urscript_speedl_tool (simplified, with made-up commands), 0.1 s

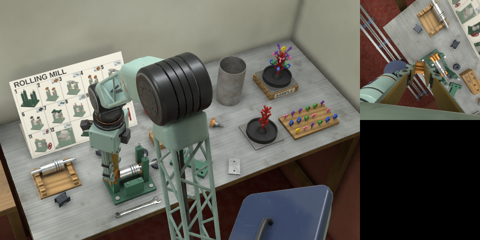R -158 1410 1047, -1 100 -2, 28 2 96, 28. Base. Camera 1611, 3 74 67, 100 -4 0

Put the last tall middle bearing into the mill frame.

speedl(in_tool([-0.052, 0.218, -0.118, 0.04, -0.08, 1.23]), a=5)
rq_move(255)
set_base([0.000, 0.000, 0.00])
